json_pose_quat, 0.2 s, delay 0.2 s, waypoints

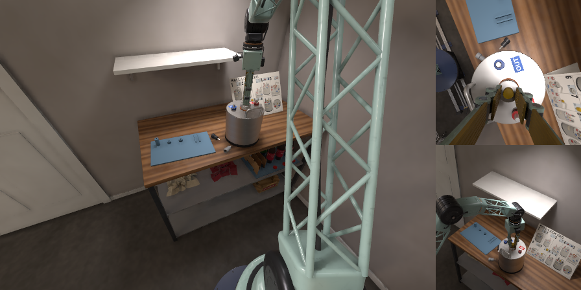R 758 -307 264, 0 0 -100, 87 -50 0, 35. Camera 57 176 658, 69 -31 -66, -41 -91 0
{"arm": {"position": [0.758, -0.307, 0.264], "rotation": [0.000, 0.865, 0.502, 0.001], "gripper": 0.035}}

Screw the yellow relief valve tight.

{"arm": {"position": [0.757, -0.307, 0.263], "rotation": [0.000, 0.659, 0.752, 0.001]}}
